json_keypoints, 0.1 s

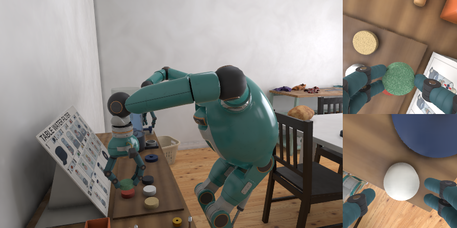R 393 -276 64, 0 0 -100, 53 -85 0, 63, tips 0 -41 146, 12 39 147, -12 39 147. L 534 438 91, 0 1 -100, 96 27 0, 34, tips 0 26 145, 12 -25 146, -12 -26 146. Base. Camera 515 1054 438, -19 -95 -23, -98 20 -2
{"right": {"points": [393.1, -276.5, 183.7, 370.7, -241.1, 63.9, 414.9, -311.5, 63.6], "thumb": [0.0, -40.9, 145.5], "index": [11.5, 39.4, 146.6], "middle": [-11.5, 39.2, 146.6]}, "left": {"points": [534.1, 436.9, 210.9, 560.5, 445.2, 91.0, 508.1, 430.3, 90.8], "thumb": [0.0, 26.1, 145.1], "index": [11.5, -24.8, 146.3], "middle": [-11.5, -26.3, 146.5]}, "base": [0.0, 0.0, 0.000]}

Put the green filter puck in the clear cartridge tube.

{"right": {"points": [393.2, -276.6, 183.6, 370.7, -241.1, 63.7, 415.0, -311.7, 63.5], "thumb": [0.0, -40.8, 145.5], "index": [11.5, 39.8, 146.6], "middle": [-11.5, 39.3, 146.6]}, "left": {"points": [533.5, 407.8, 253.9, 553.4, 412.4, 134.0, 514.2, 407.7, 133.8], "thumb": [0.0, 17.3, 142.9], "index": [11.5, -18.3, 145.0], "middle": [-11.5, -18.5, 144.6]}}
